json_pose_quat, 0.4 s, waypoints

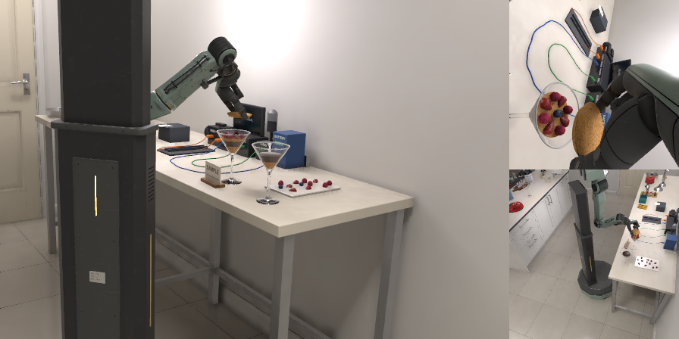R 327 -261 251, 32 -44 -84, 84 55 2, 53, tips 20 7 149, 19 105 150, 8 53 83, -13 49 74. Base. Camera -1435 -651 478, 96 18 -23, 19 -98 5
{"arm": {"position": [0.327, -0.261, 0.251], "rotation": [0.256, 0.458, 0.842, -0.125], "gripper": 0.053, "thumb": [0.020, 0.007, 0.149], "index": [0.019, 0.105, 0.150], "middle": [0.008, 0.053, 0.083], "ring": [-0.013, 0.049, 0.074]}, "base": [0.000, 0.000, 0.000]}

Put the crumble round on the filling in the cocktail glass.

{"arm": {"position": [0.251, -0.326, 0.259], "rotation": [0.236, 0.549, 0.786, -0.157], "gripper": 0.038, "thumb": [0.019, 0.010, 0.149], "index": [0.019, 0.103, 0.150], "middle": [0.008, 0.053, 0.084], "ring": [-0.013, 0.050, 0.075]}}
